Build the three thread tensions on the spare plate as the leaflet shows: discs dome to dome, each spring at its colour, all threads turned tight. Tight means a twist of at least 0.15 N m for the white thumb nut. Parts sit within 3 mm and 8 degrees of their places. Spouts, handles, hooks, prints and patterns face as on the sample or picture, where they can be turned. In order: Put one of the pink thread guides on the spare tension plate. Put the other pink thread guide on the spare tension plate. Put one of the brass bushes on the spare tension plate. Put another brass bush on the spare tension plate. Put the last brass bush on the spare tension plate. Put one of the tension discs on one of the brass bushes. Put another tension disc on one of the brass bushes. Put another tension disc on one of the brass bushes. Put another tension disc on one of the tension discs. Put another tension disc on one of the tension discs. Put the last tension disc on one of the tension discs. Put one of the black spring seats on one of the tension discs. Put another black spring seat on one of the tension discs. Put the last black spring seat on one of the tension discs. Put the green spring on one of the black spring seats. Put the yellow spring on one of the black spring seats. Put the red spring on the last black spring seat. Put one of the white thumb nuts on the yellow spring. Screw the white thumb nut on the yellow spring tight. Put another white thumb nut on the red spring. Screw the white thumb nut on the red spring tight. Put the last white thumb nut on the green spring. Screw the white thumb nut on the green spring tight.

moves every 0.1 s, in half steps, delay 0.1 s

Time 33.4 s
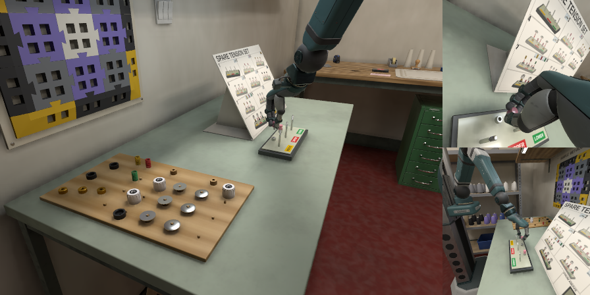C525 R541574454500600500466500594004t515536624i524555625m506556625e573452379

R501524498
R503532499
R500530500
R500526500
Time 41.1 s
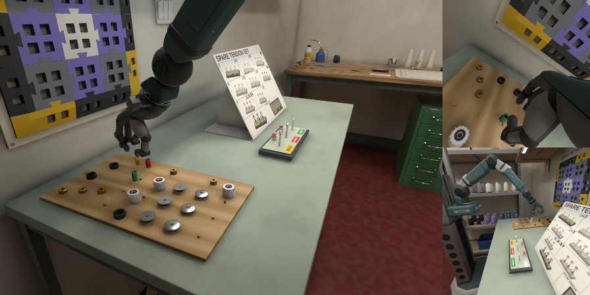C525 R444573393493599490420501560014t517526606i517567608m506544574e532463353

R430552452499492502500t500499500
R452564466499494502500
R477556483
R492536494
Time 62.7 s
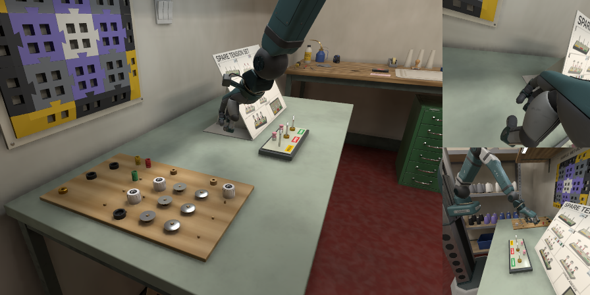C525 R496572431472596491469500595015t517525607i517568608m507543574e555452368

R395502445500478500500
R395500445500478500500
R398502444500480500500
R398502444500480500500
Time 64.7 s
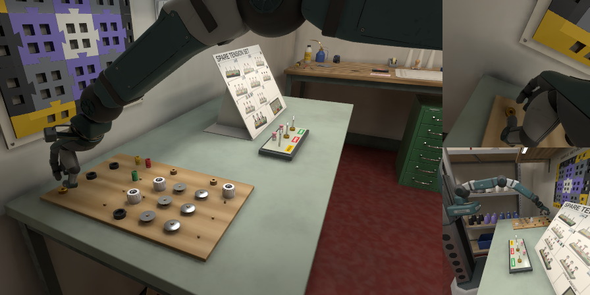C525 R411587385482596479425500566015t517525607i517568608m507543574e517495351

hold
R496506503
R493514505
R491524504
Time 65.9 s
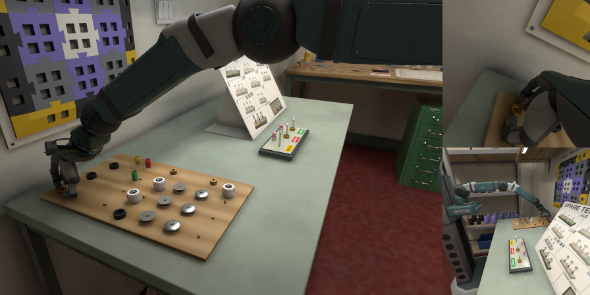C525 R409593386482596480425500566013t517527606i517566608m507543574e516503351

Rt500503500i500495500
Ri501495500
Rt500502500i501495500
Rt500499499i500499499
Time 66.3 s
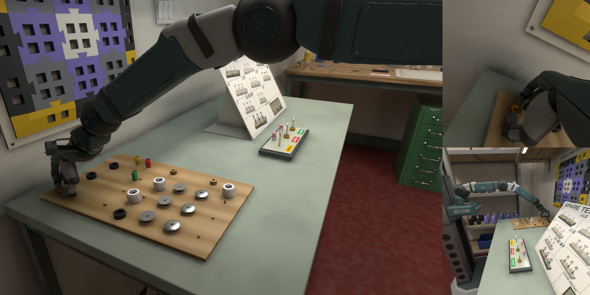C525 R409593386482596480425500566007t518530606i518561608m507543574e516503351

R500504500t500502499i500498499m500500498
Ri500498498m500500497
Rt500503499i500497499m500500497
Rt500503499i501496499m500500497
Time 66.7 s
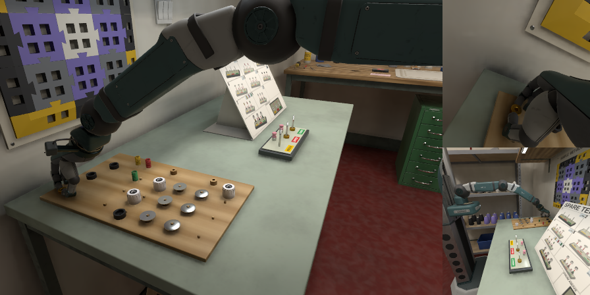C525 R409593386482596480425500566006t518531606i518560607m507544572e516503351

Rm500500497
Rm500500497
R500500500
R500488500m500500497
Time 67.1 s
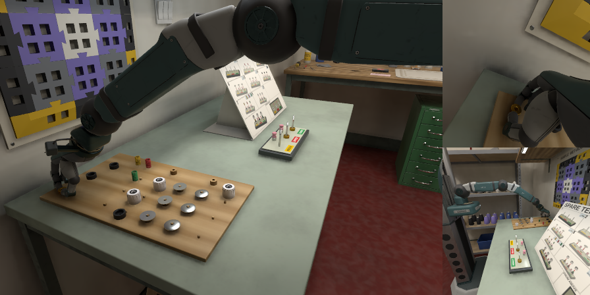C525 R409593386482596480425500566006t518531606i518561608m507544568e516503351

R502468501
R505434503t499500499i500496498m500501498
R515410506500502500500i500497498m500501500
R544418519498506499500m500500501
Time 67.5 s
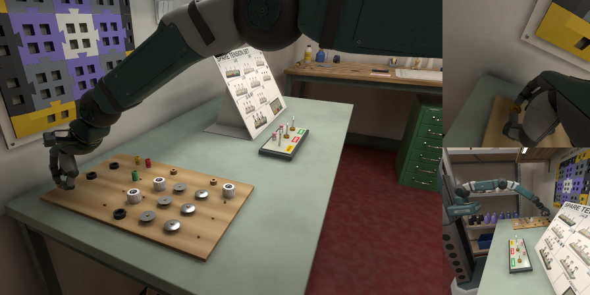C525 R410584387482596480425500567006t518531606i518561608m507544566e517492351

R574440532498510499500t500501500m500500502
R594468540500512500500
R602488542500514500500m500500501
R604500543498514499500t500502499i501496499
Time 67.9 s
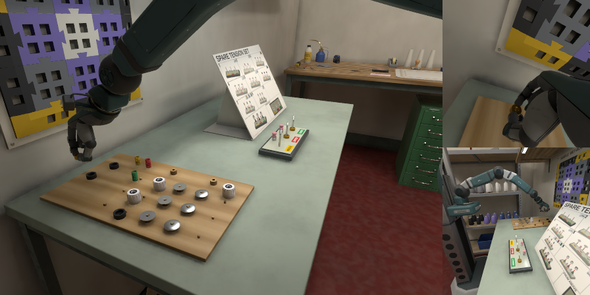C525 R426573393480596481430500572006t518531607i518561608m507544567e526473354

R605502546498516499500m500500499
R606502547498516499500t500502498i501495498m500500498
R606500547498518499500
R605500546500518500500m500500498
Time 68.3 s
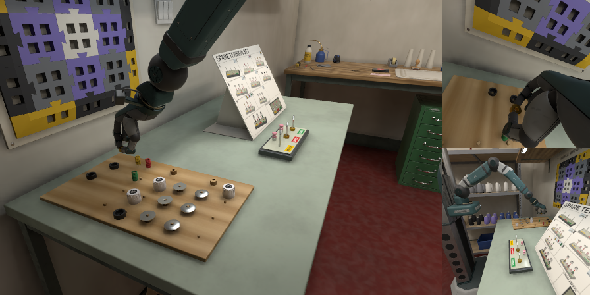C525 R448573402477596482439500579006t518531606i518561608m507544566e535462358

R605500546500518500500
R606500547500520500500
R606500547500520500500
R606500547500520500500
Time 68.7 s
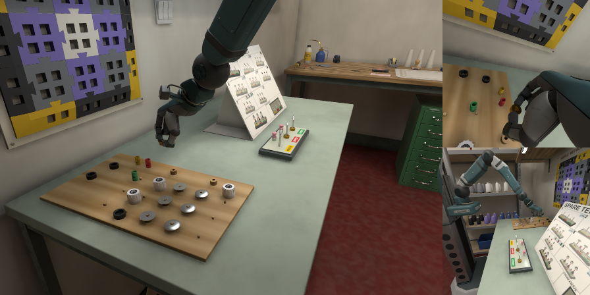C525 R469573412474595485451500587006t518531606i518561608m507544565e545455362

R605500546498522499500
R606500547497522501500
R606500547499524502500
R609502546499524502500
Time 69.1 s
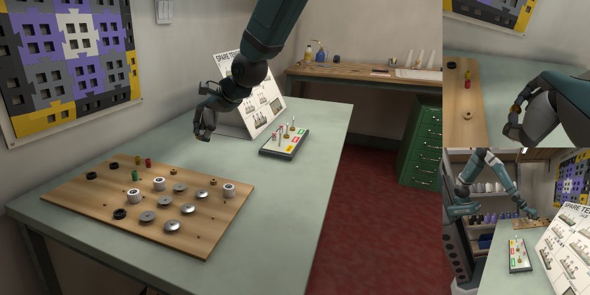C525 R491573421471595489465500594006t518531606i518561608m507544565e554451366

R607500545500524500500
R606500547500524500500
R608500548500524500500
R608500548500524500500
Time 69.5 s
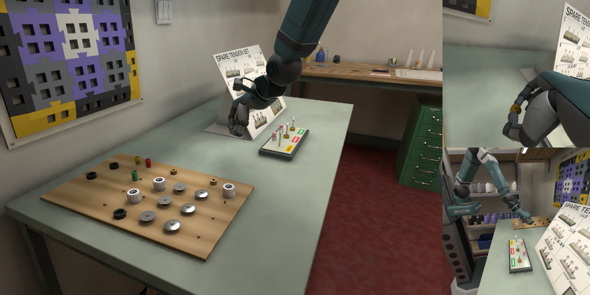C525 R513573430468595494482500598006t518531606i518561608m507544565e564448370

R607500545500526500500
R605500546500526500500
R600502541500524500500
R576504531500518500500
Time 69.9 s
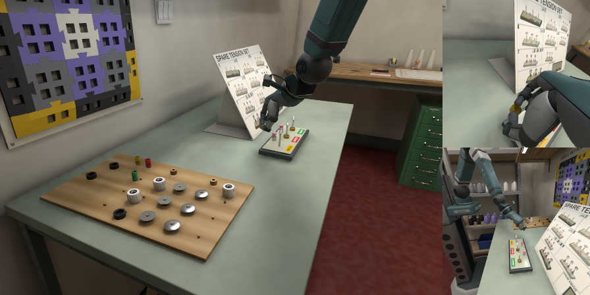C525 R534573440467594500501501600006t518531606i518561608m507544565e573447373

R550504522500512500500
R526504511t500501499
Rt500500499i500497498m500500501
Rm500500502
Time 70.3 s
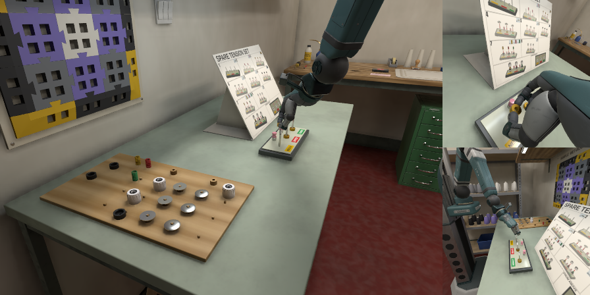C525 R543574443467594502508501600006t518531606i518561608m507544565e575448375

hold
Rt500501500m500500502
R500508500
R500520500
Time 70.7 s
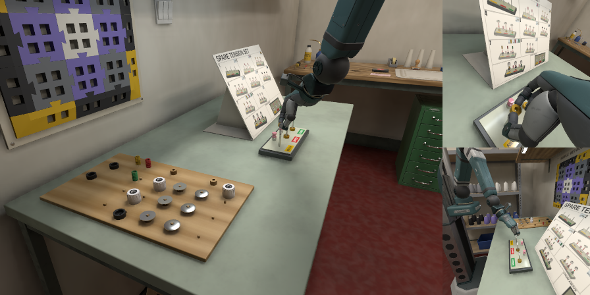C525 R543574443467594502508501600006t518531606i518560608m507544567e575448375

R500532500
R500540500
R500550500
R500556500
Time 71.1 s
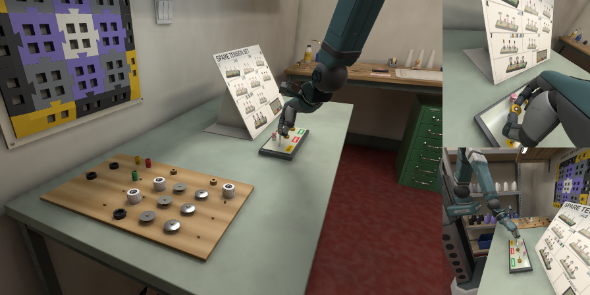C525 R543581443467594502508501600006t518531607i518560608m507544567e573454380

R500546500
R500530500i500498499
R501514498i500499500
Rt500499500i500501500
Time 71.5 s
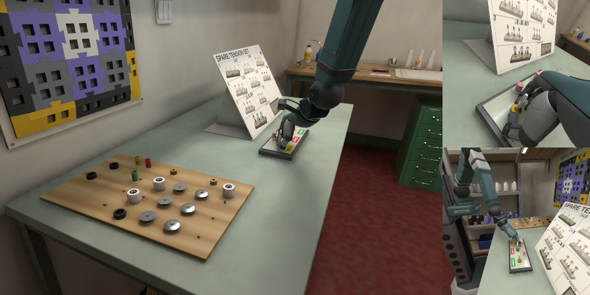C525 R543590443467594502508501600006t518531607i518561608m507544567e572459384

Rt500496501i500503500
Rt500495502i500504500
Rt499496501
Rt499497500
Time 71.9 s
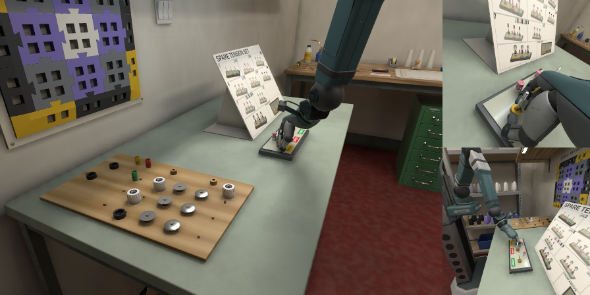C525 R543590443467594502508501600010t518528607i518564608m507544567e572459384

hold
Rt499498500
Ri499500500
Rt499498501
hold
Rt500498501
R500498500i500501500
R500484500
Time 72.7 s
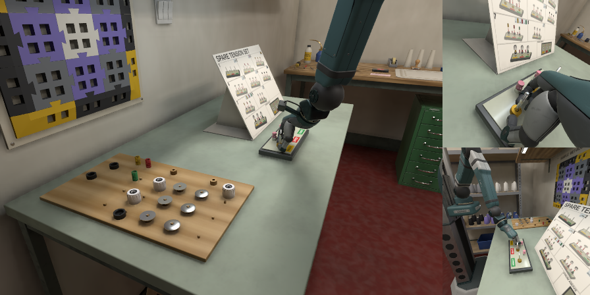C525 R543590443467594502508501600014t518526607i518565607m507544567e572459384

R500464500
R501430498t500502500i500501500m500500503
R497408494500498500500t499496499i499508500m500499505
R474422468501490498500t499495500m500499505
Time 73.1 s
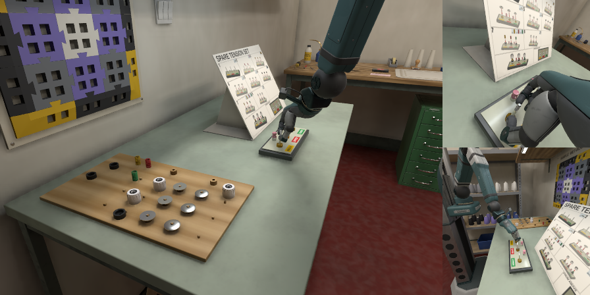C525 R543577443467594502508500600016t517525607i517568608m507544570e575449376

R446454440501480498500t499495500
R429484420500474496500m500500502
R424498413498472495500
R421504409498470495500
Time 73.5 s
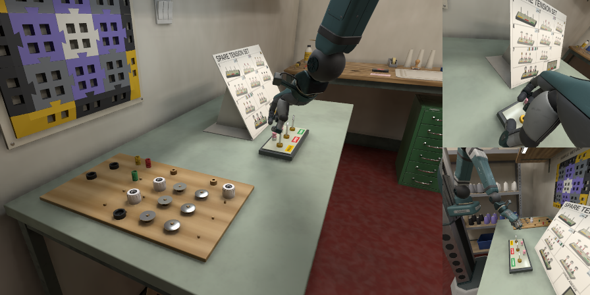C525 R531571428470595497491500600023t517520607i517573608m507543574e571443367

R419504410500468496500
R417504409501466494500
R418504407501464494500
R418504407502464496500
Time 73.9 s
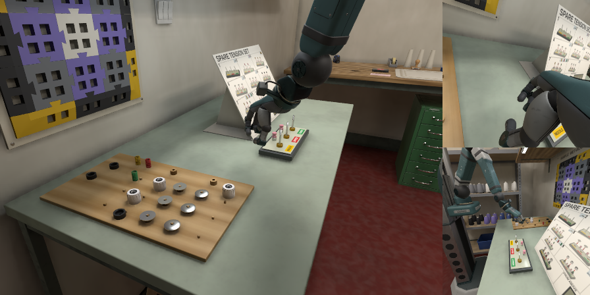C525 R515572409476597491467500594023t516520607i517573608m507543574e563442360

R418504407502466496500
R416506406502466496500
R418510407502466496500
R428532417502470496500
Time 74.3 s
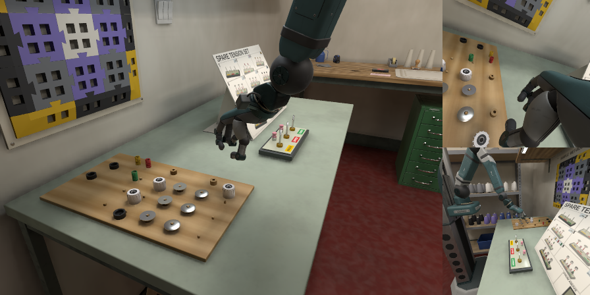C525 R499573391481597488445500583023t516520607i517573608m507543574e555442353

R440554433501476498500
R463558458500486500500
R482546479500494500500
R495524493
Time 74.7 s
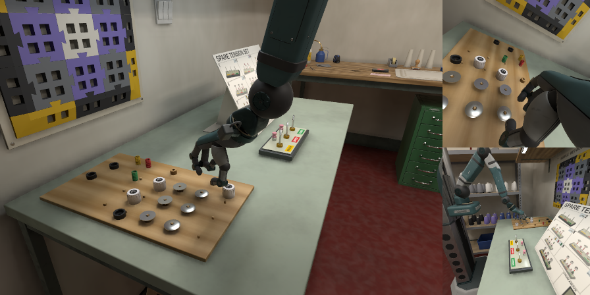C525 R491584382484598486435500576023t516520607i517573608m507543574e545450354

hold
hold
hold
R495508502
R488516505
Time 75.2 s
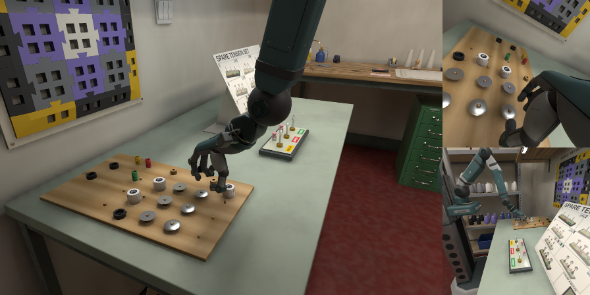C525 R491585381484598486435500576023t516520607i517573608m507543574e544451354

R487524507
R491526504500500500500
R496524503
R499520502
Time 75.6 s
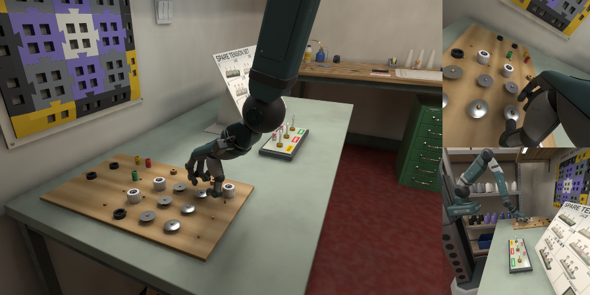C525 R489590382484598486435500576023t516520607i517573608m507543574e540456356

hold
R500504500
hold
Rt501505499i501495500
hold
